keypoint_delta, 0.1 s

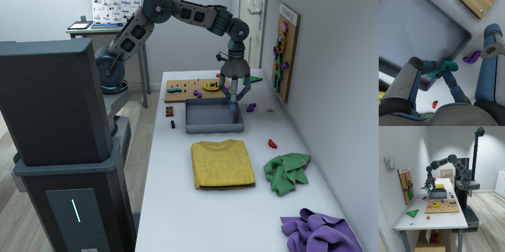R 159 553 1082, 0 100 0, 99 0 -17, 12, tips 0 -14 157, 106 0 152, 0 16 157, -106 0 152. Base. Camera 644, -2 54 84, 100 3 0

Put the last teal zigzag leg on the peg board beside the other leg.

R457500547511500502486500499t500510495i496500502m500485492r504500502 B500500500
